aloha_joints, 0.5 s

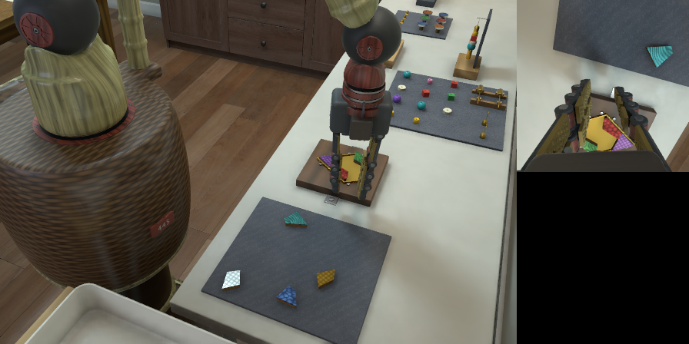R joints -24 13 32 103 1 31 83, 482 209 70, 0 1 -100, -87 -50 -1, 33. Torso joints 246. Camera 742 -411 640, -46 61 -64, 80 60 0
[-0.424, 0.234, 0.564, 1.798, 0.024, 0.535, 1.451, 0.25, 0.246]

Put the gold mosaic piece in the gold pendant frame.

[-0.175, 0.243, 0.573, 1.793, 0.004, 0.525, 1.887, 0.25, 0.246]
